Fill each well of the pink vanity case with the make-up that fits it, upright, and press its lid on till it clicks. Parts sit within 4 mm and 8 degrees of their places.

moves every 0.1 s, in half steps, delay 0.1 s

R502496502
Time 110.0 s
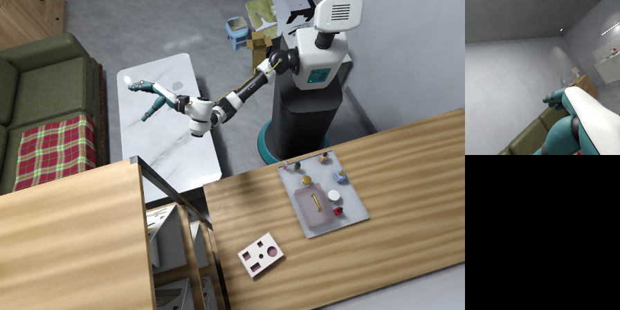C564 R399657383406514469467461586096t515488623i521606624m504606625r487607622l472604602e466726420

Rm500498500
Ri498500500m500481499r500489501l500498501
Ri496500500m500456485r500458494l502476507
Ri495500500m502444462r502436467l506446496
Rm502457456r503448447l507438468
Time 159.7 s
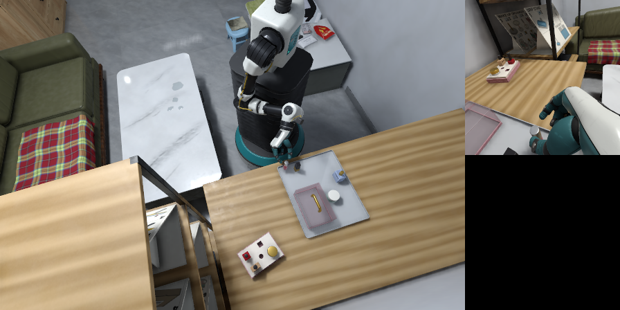C564 R534762367528569433408499461015t515526624i515568626m506543575r490540566l478539560e489760458

R509524489i500495500
R505512492t500504500i500495500
R502504498t500504500i500495500
Ri500494500
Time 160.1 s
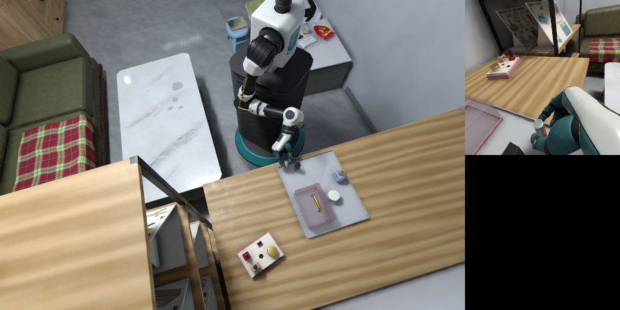C564 R535765366528569433408500461008t515530624i516563626m506543575r490540566l478539560e489760458

Rt499504500i500494500
Rt499500500i500498499
Rt500505499i501495498m500500498r500500498l501500499
Rt501509497i501492497m500500497r500500497l501500497
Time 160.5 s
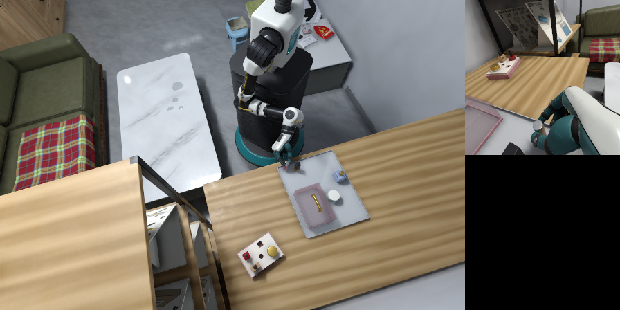C564 R535765366528569433408500460006t515531625i516560625m507543574r490540565l479539559e489760458

hold
Ri501492498m500500497r500500497l501500497
Rm500500497r500500497l501500497
Rm500500497
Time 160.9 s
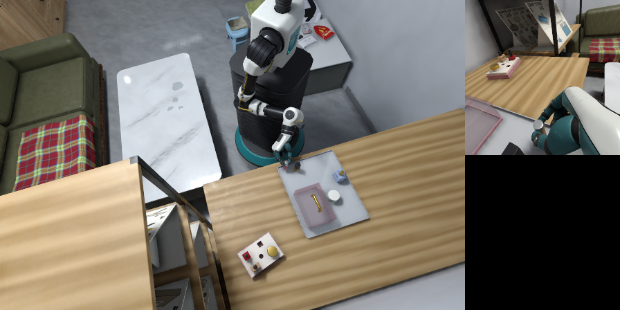C564 R535765366528569433408500460005t515532624i515560626m507544571r491540562l480539556e489760458

Rm500500497r500500497l500500498
Rm500500497r500500497l500500498
hold
Rm500500497r499501498l500501498
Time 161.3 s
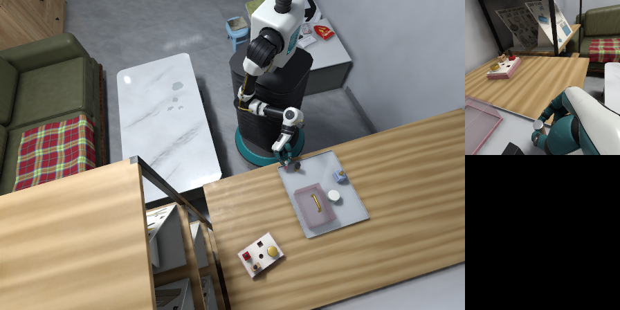C564 R535765366528569433408500460005t515532624i516560626m507544567r491540559l479539553e489760458

R500486500
R500468500m500500497
R501450484m500501498r500501499l500501499
R501440456
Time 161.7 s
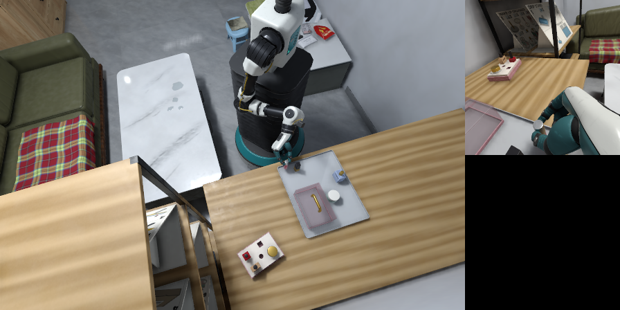C564 R535761365528569433408500461005t515532624i516560626m507544564r490540558l479540552e489760454

R502444418
R501456386m500500499r500501499l500501499
R496470367
R488474363
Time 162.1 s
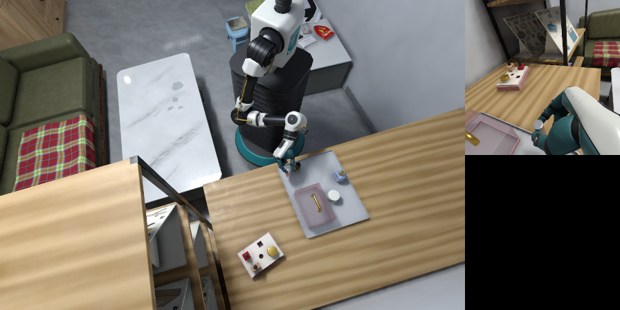C564 R535752345529569433408500460005t515532624i516560626m507545563r490542557l478542551e483752426

R480476362r499502499
R474478364
R464480365
R454480366
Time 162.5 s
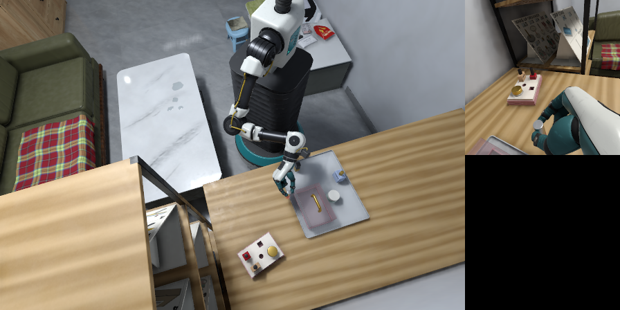C564 R528748314528569433408500461005t515532624i516560626m507545563r490543556l478542551e477736405

R446480370500498500500
R439480373
R433482377
R427482380
